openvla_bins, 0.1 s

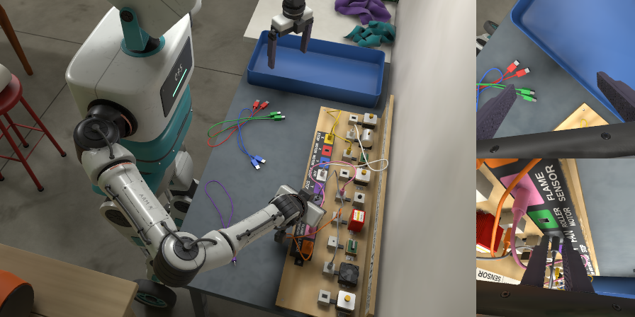R 224 122 1244, 46 0 89, -76 -52 39, 21. L 166 -343 1441, 0 60 80, 82 -46 35, 128. Base. Camera 1124, 1 -60 -80

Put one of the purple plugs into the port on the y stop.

126 126 120 126 126 129 41 128 128 128 128 128 128 255 128 128 128
